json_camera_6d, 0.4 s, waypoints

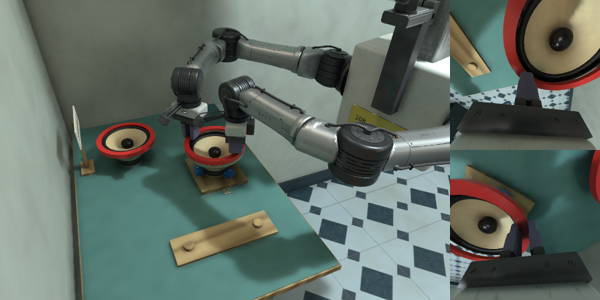R -104 -53 1007, -1 80 60, -88 -29 37, 16. L 30 -5 922, -1 80 60, 9 -60 80, 0. Camera 688, 0 -80 -60
{"right": {"position": [-0.104, -0.053, 1.007], "rotation": [-0.473, 0.528, -0.706, -0.881, -0.290, 0.373], "gripper": 0.016}, "left": {"position": [0.030, -0.005, 0.922], "rotation": [-0.996, -0.056, 0.065, 0.085, -0.599, 0.796], "gripper": 0.000}}

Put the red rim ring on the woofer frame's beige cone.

{"right": {"position": [-0.104, -0.045, 1.012], "rotation": [-0.472, 0.527, -0.707, -0.882, -0.295, 0.368], "gripper": 0.000}, "left": {"position": [0.030, 0.004, 0.929], "rotation": [-0.996, -0.056, 0.064, 0.085, -0.599, 0.796], "gripper": 0.000}}
